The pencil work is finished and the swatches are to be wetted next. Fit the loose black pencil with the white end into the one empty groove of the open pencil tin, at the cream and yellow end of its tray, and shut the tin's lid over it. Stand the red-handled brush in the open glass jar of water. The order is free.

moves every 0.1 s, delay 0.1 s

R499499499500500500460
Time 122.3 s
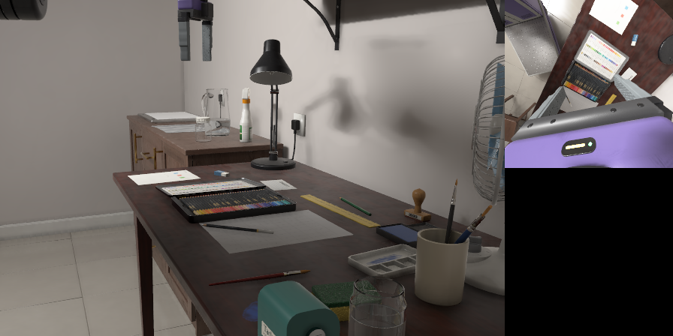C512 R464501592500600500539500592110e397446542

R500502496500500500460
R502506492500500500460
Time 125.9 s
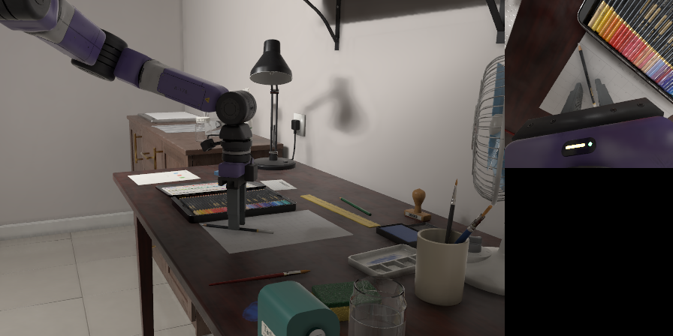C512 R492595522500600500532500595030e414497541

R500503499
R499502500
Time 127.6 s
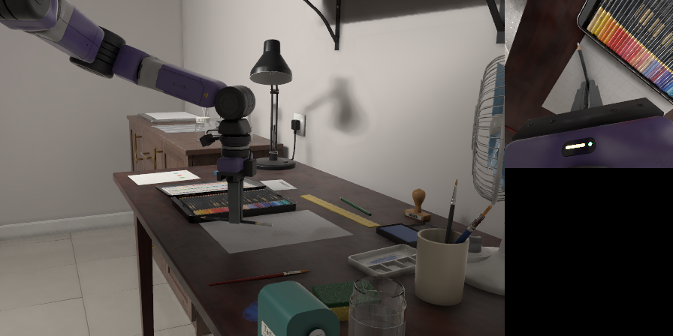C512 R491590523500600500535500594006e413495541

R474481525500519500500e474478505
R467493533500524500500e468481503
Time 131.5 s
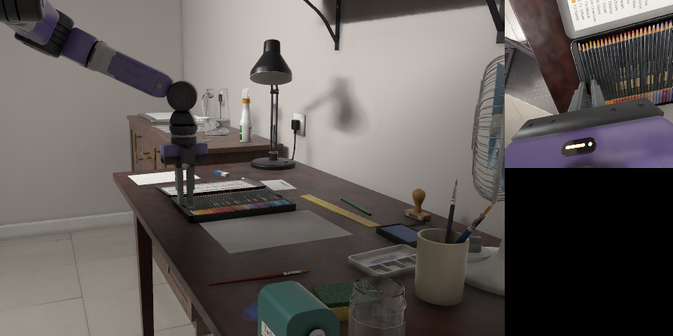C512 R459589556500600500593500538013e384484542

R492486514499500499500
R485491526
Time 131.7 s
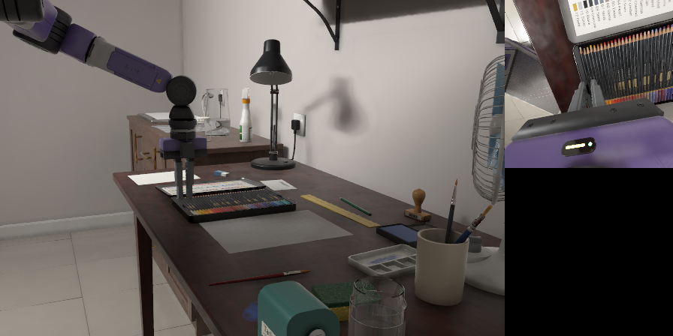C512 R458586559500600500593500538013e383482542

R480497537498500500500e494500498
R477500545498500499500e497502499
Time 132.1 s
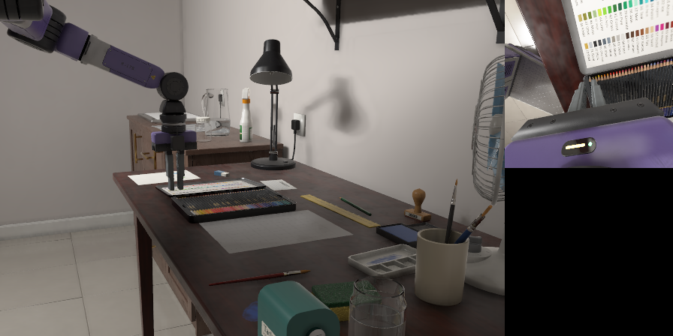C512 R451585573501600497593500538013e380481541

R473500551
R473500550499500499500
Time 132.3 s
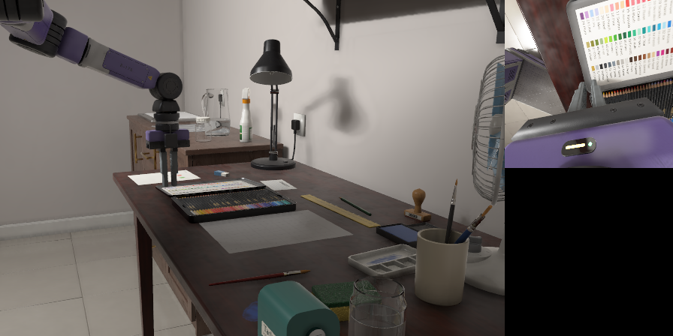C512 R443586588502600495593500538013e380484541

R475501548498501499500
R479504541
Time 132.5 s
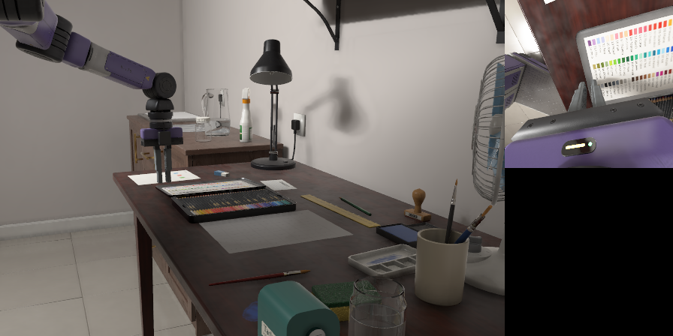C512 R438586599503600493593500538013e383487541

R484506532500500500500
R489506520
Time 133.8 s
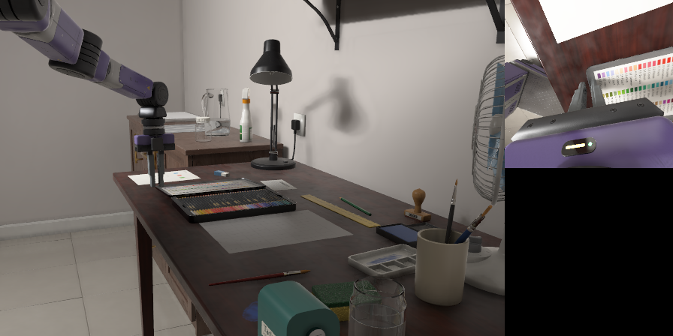C512 R431593612503600492593500537013e401497541

R500502499
hold
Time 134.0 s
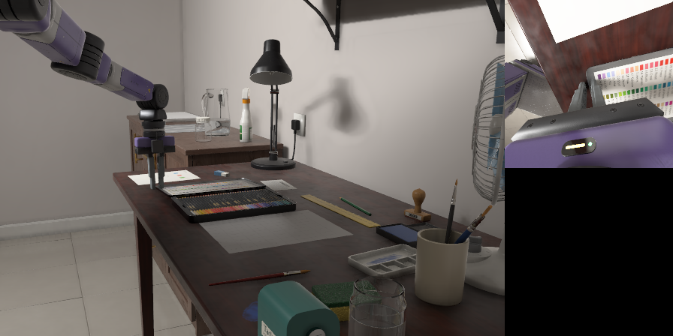C512 R431594612503600492593500537013e402498541

hold
R500498499500500500497
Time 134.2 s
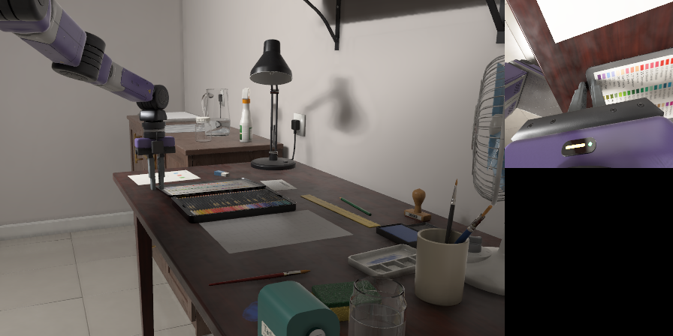C512 R431595612503600492593500537013e402498541

hold
hold
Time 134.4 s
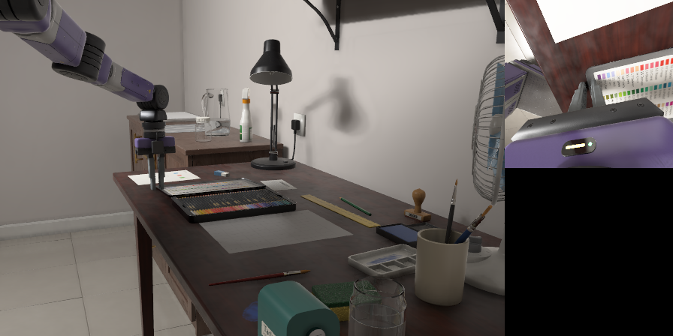C512 R431595612503600492593500537012e402498541

R499499499500500500497
hold
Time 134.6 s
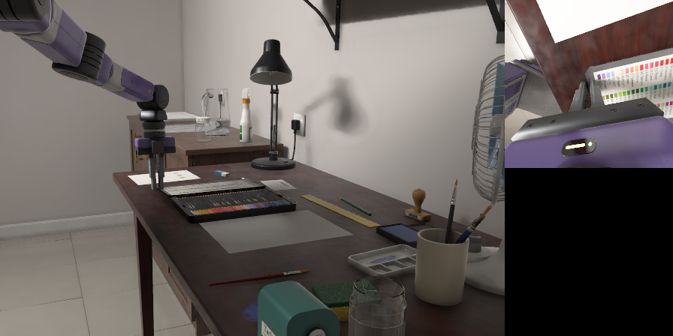C512 R432595612503600492593500537010e402498541

R500499499500500500497
R500497499
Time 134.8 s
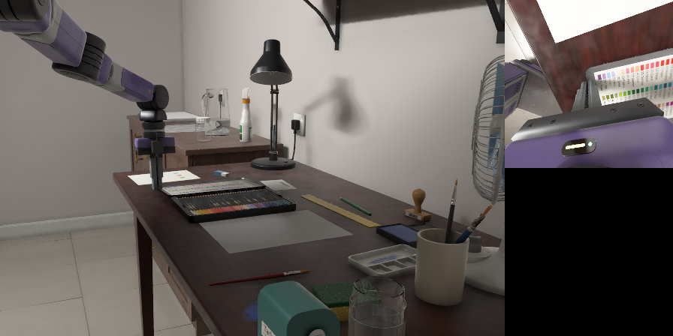C512 R431595612503600492593500537003e402498541

R500493500502500500500e492491503
R500486500503500501500e482484502
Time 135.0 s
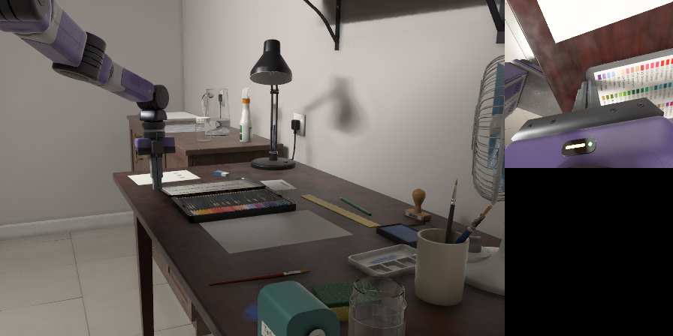C512 R431595612503600492593500537001e402498541

R500476499505500502500
R500468497507500503507
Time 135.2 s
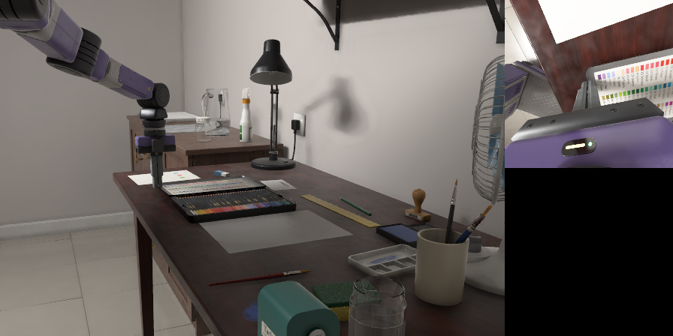C512 R432592612502600495593500537001e398494542

R502460492509500504500
R504455488510500504500e470458500
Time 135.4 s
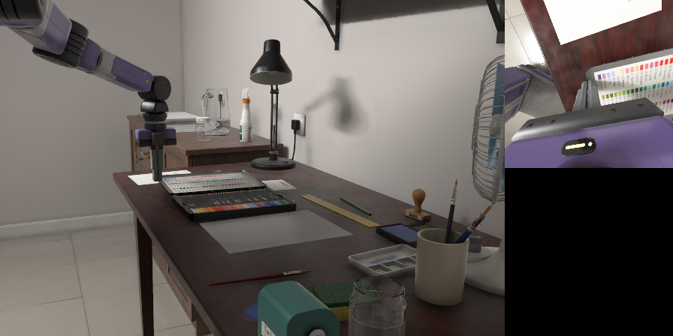C512 R432588612500600500593500537001e390488542

R507455482510500504500e475455497
R508459478511500504500
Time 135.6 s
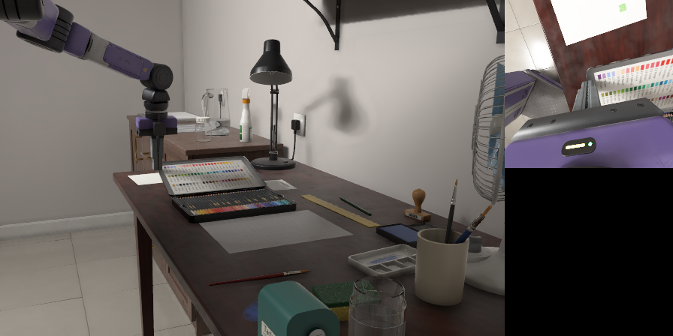C512 R432577610496599510593500538002e383479542

R511463473511500505500
R512467469511500505500
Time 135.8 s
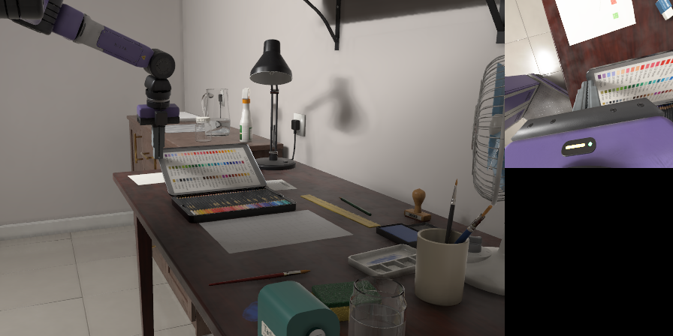C512 R434570606493598517593500538002e378469541

R514472466511500505500e502468497
R515476463511500504500e508472498
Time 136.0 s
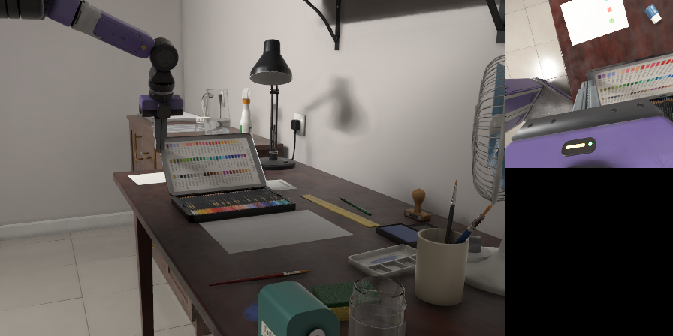C512 R436562600489596526593500538002e376461540

R517481460511500504500
R517487459511500505500
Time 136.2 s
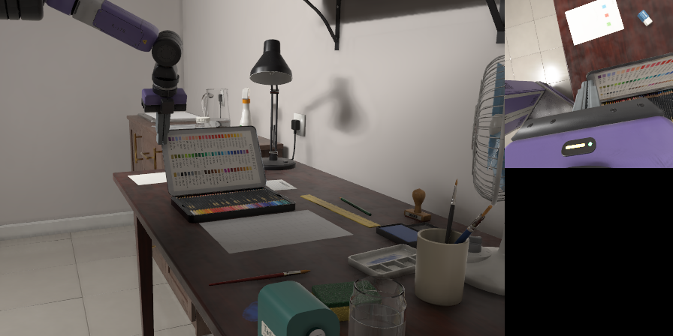C512 R440555591485592537593500538002e378454540

R518493458511500505500
R518498458511500505500
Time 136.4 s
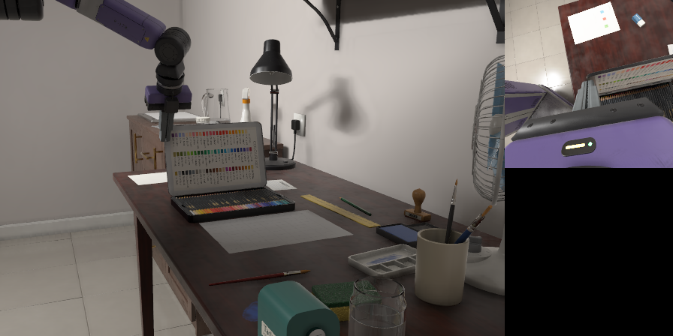C512 R443552582482587545593500538002e382451540

R518504457511500505500
R517508459511500504500
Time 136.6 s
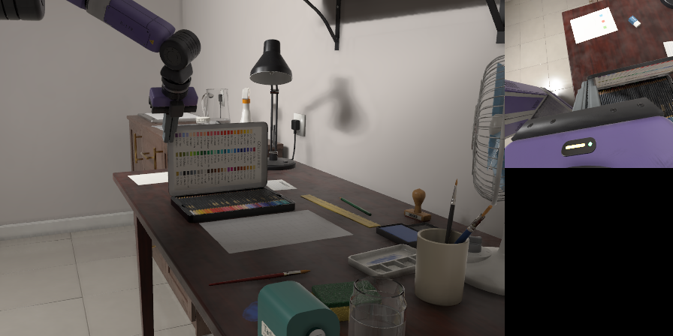C512 R447552573478582553593500538002e389451542

R514510467509500504500
R510509477507500503500
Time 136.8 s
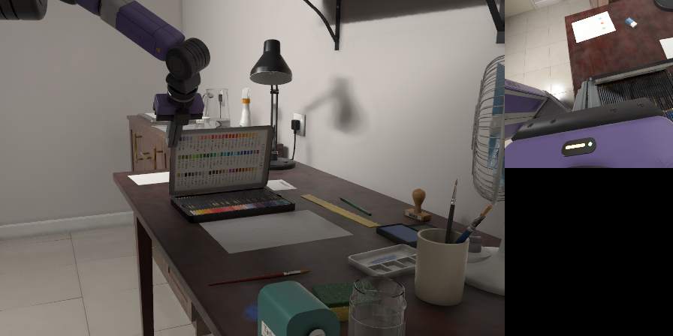C512 R450553566476578558593500538002e398455543

R505505488
R502501496
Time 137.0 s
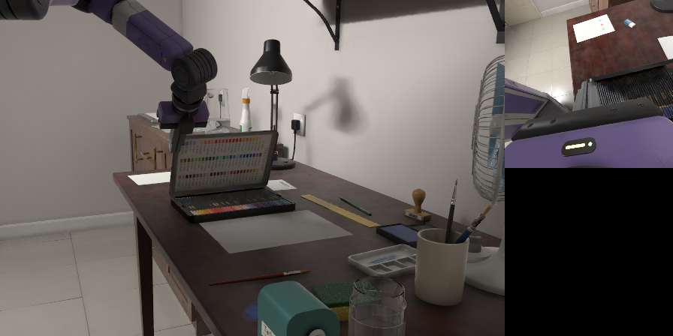C512 R453556558474572564593500538002e406459544

hold
hold
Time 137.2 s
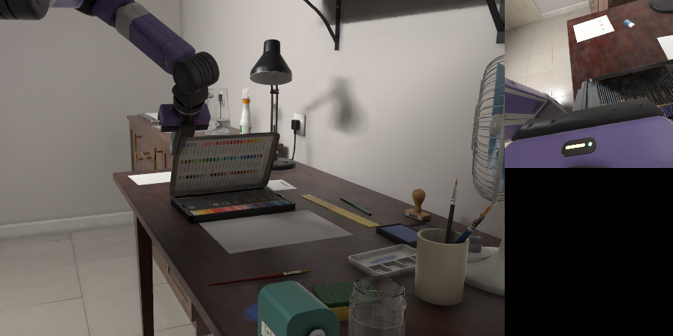C512 R453556558473572564593500538001e407460544

R500500499500501500535
hold
hold
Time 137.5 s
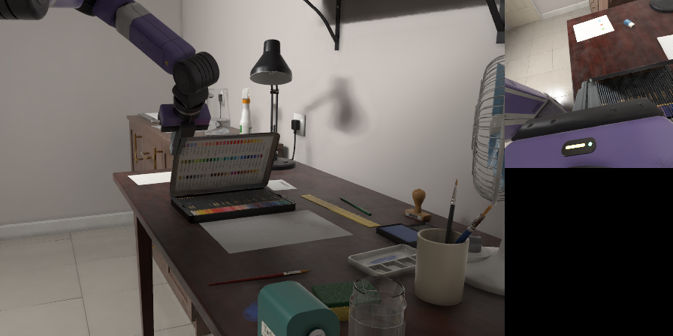C512 R453556557474572564593500538001e407460544

R500500500500500499500
R499499500
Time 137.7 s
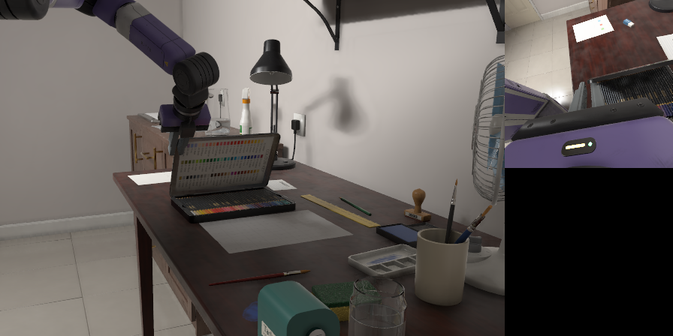C512 R453557557474572564593501537023e407460544

hold
R501500494
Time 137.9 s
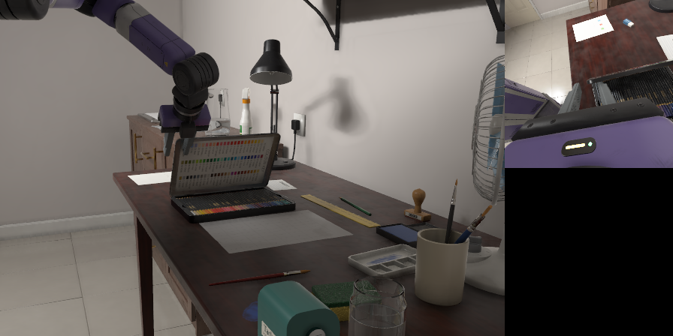C512 R453557558474572564593500537036e407460544

R505504486
R509512476
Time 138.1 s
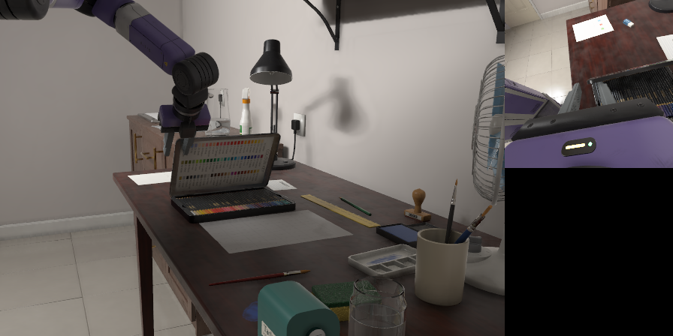C512 R453557557474572564593500537036e407461544

R512521468
R514529465
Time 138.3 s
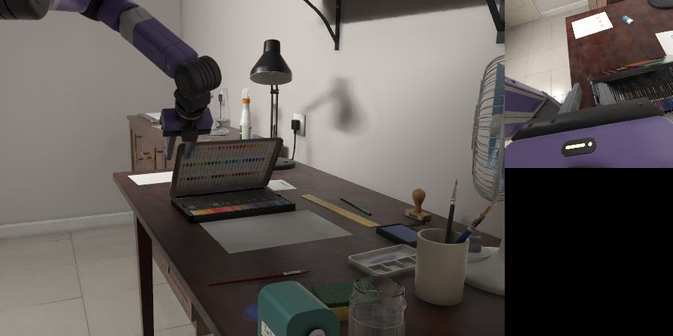C512 R455560552474572564593500537036e411464544

R513534467
R511537472
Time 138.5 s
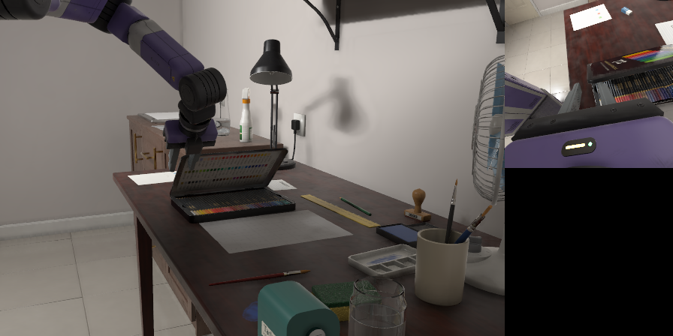C512 R459566544474572564593500537036e418472544

R509539477
R507536482
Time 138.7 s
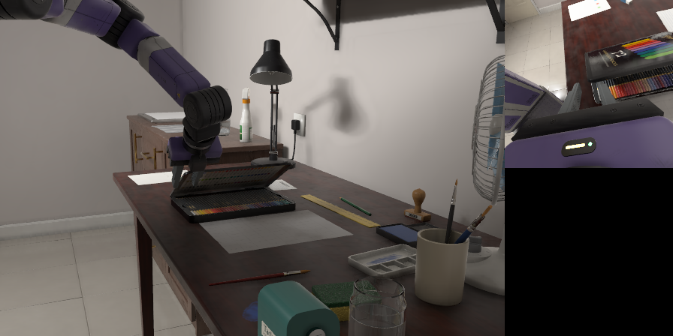C512 R461575538474572564593500537036e425480542

R504528488e515522492
R503519491
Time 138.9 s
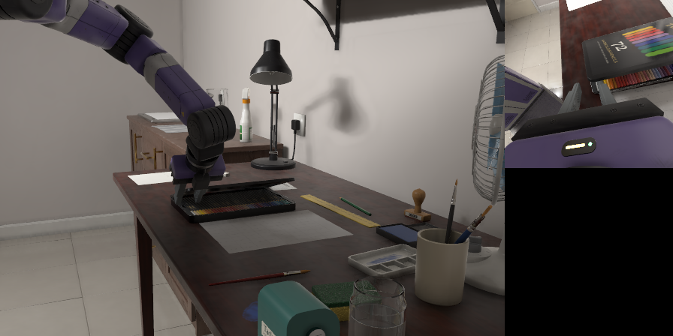C512 R463583534474572565593500537036e429488540

R503511491
R503506491
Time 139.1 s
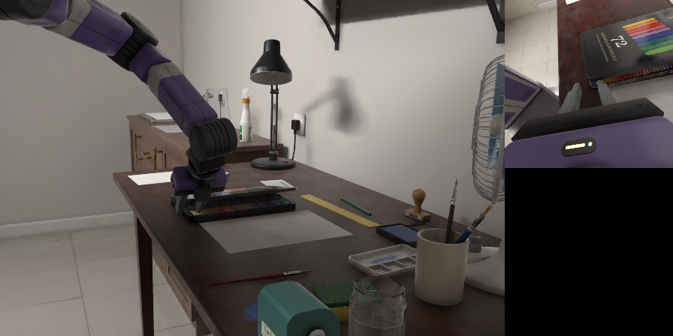C512 R463587533474572565593500537036e432491539

R503504491
R503500492
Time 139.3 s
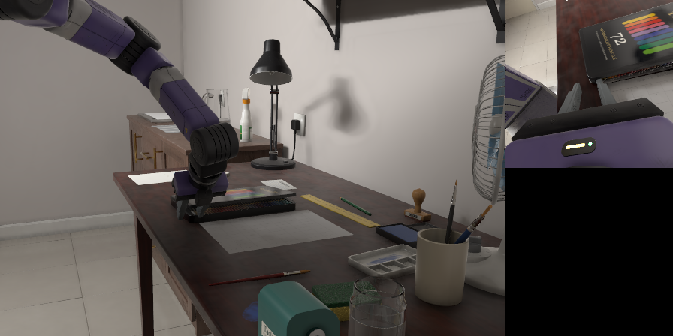C512 R464590530474572564593500537036e433493538

R504494495
R506488501
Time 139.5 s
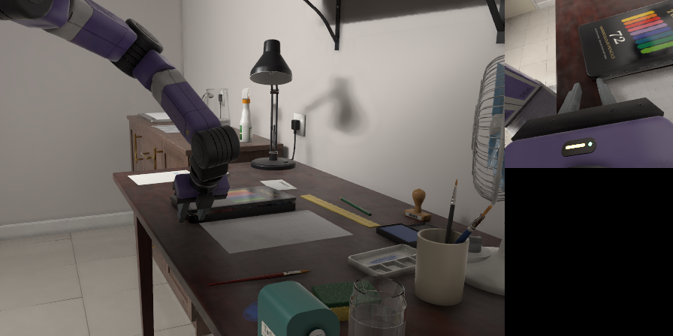C512 R465590529474572565593500537036e434494537

R509483508
R511483517
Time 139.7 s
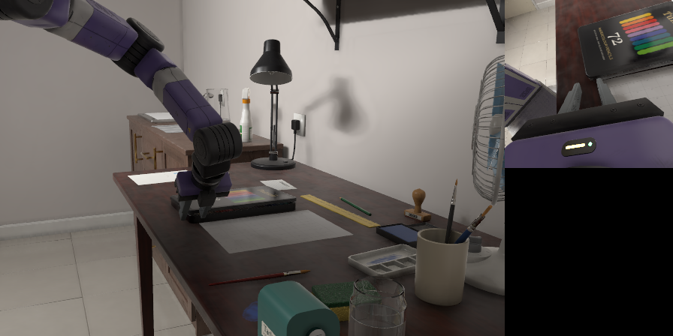C512 R466589528474572564593500537036e435493537

R514486526
R513492527
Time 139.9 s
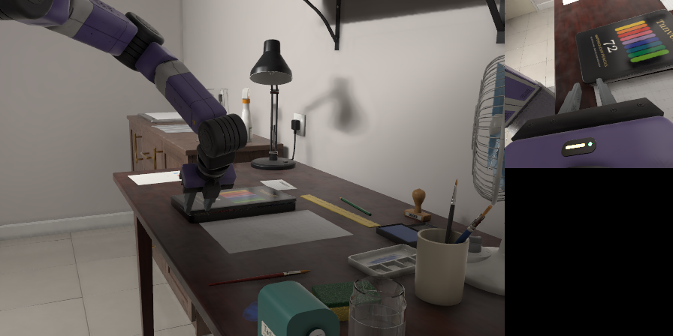C512 R469585532474572564593500537036e435490538

R511499521
R507503513
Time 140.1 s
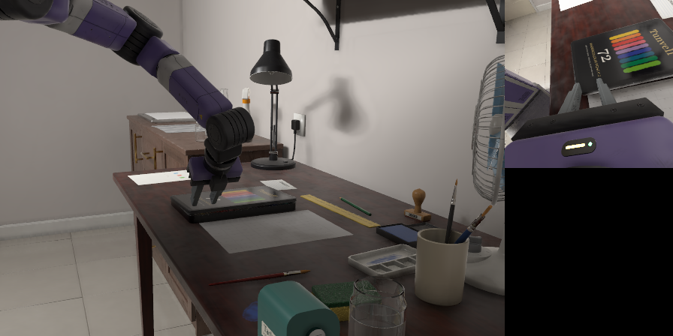C512 R472583539474572564593500538036e434487539

R504505506
R501506502
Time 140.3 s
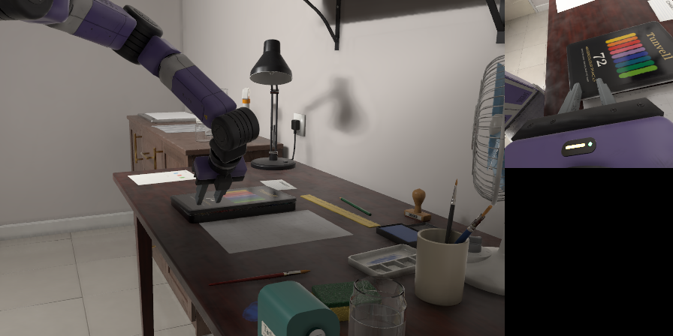C512 R474584542474572564593500538036e434487539

R500507500
R499507499
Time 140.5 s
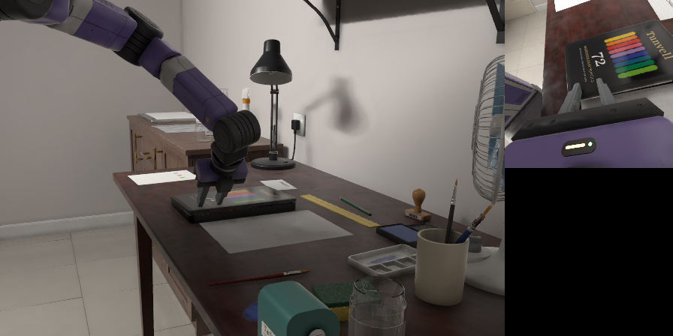C512 R475585543474572564593500537036e435488538

R499507498
R499507498
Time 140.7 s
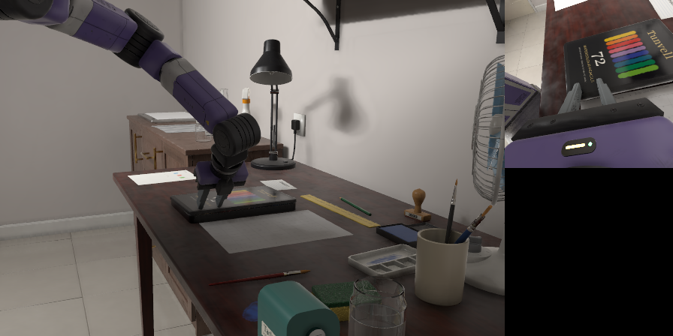C512 R475586543474572565593500538036e435489538

hold
hold
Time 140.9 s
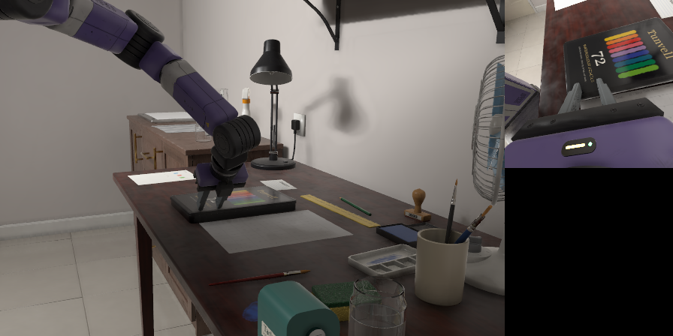C512 R475587543474571565593500538036e435489538

R499505499
R499506499
